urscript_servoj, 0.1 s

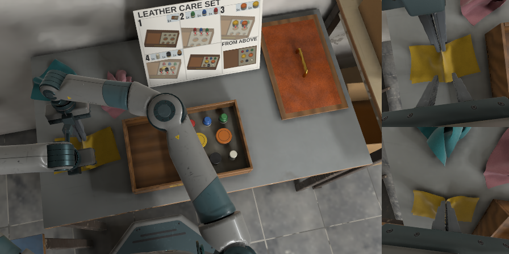R joints 98 -11 -98 60 -60 93 -113, 544 177 39, -34 -1 -94, 4 -100 0, 3. L joints 114 41 -110 137 91 -75 95, 451 174 41, 14 0 -99, 3 -100 0, 40. Torso joints 518. Base. Camera 145 -124 1264, 29 -6 -95, -17 -99 1
servoj([1.7082, -0.1891, -1.7145, 1.0493, -1.0528, 1.6186, -1.9641]) # right
rq_move(249) # right
servoj([1.9842, 0.7200, -1.9112, 2.3940, 1.5944, -1.3177, 1.6661]) # left
rq_move(176) # left
set_torso([0.518])
set_base([0.000, 0.000, 0.0000])

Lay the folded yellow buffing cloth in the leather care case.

rq_move(255) # right
servoj([1.9849, 0.7201, -1.9098, 2.3877, 1.5989, -1.3177, 1.6592]) # left
rq_move(148) # left
